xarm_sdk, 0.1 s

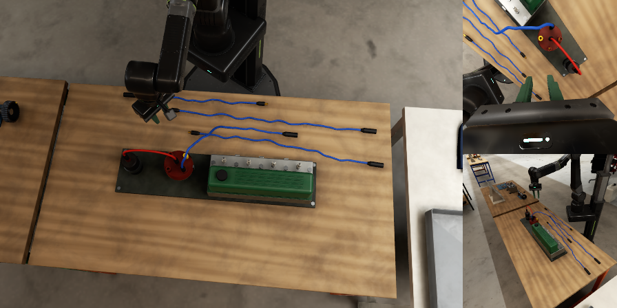R 504 162 326, 0 0 -100, 99 -12 0, 28. Base. Camera 759 653 1434, -24 -21 -95, -59 81 -4
arm.set_servo_cartesian([504.3, 161.8, 326.1, 179.9, -0.1, 82.9])
arm.set_gripper_position(220)
base.move(0.0, 0.0, 0.0)

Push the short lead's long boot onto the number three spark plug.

arm.set_servo_cartesian([460.9, 156.7, 293.6, 179.9, -0.1, 63.4])
base.move(-0.1, 0.1, 0.0)
